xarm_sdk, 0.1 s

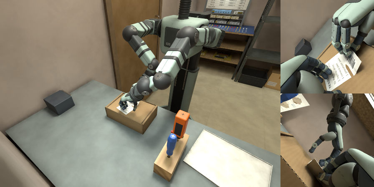R 534 55 893, 67 12 -74, 71 20 68, 0, tips 13 37 104, 16 45 105, 3 44 104, -10 41 102. L 596 92 901, -3 -1 -100, -25 97 -1, 35, tips 12 -16 104, 18 -63 105, 3 -63 106, -11 -64 102. Base. Camera 922 507 1391, -55 -57 -61, -71 70 -2
right.set_servo_cartesian([534.1, 55.1, 893.3, 137.4, 2.7, 103.0])
right.set_gripper_position(0)
right.move_thumb(12.9, 36.6, 103.8)
right.move_index(15.5, 44.5, 105.4)
right.move_middle(3.1, 44.1, 104.5)
right.move_ring(-10.1, 41.0, 101.7)
left.set_servo_cartesian([596.4, 92.3, 901.5, -179.7, -2.0, -165.7])
left.set_gripper_position(373)
left.move_thumb(12.2, -15.5, 104.2)
left.move_index(17.5, -63.5, 105.2)
left.move_middle(3.3, -63.4, 105.5)
left.move_ring(-10.9, -64.0, 102.2)
base.move(0.0, 0.0, 0.0)

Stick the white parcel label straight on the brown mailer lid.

right.set_servo_cartesian([535.7, 54.6, 891.5, 137.6, 2.8, 103.0])
right.move_thumb(14.7, 52.0, 96.7)
right.move_index(16.5, 29.9, 98.7)
right.move_middle(3.8, 39.5, 102.0)
right.move_ring(-9.2, 37.9, 99.7)
left.set_servo_cartesian([600.1, 79.4, 890.6, -179.6, -1.9, -165.7])
left.move_thumb(12.3, -15.9, 104.2)
left.move_index(17.5, -63.1, 105.2)
left.move_middle(3.4, -62.9, 105.5)
left.move_ring(-10.9, -63.5, 102.2)
